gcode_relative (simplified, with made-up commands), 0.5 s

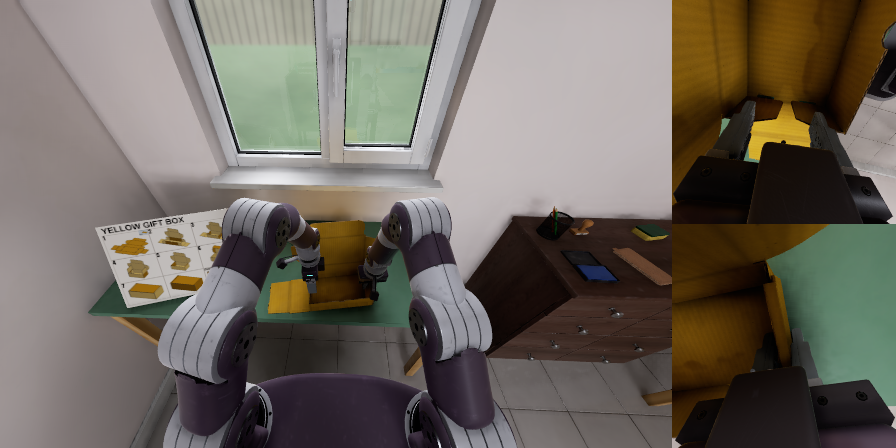R 476 -103 775, 18 4 -98, 13 -99 -1, 20. L 455 99 824, 1 0 -100, -100 -10 -1, 66. Base. Camera 21 3 1516, 72 2 -69, 3 -100 0

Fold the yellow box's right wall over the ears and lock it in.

T1 G91 G1 X0.3 Y-4.2 Z0.8 A-0.2 B0.0 C0.2 S7.6
T2 G91 G1 X0.0 Y0.5 Z0.0 A0.0 B0.0 C0.0 S67.0
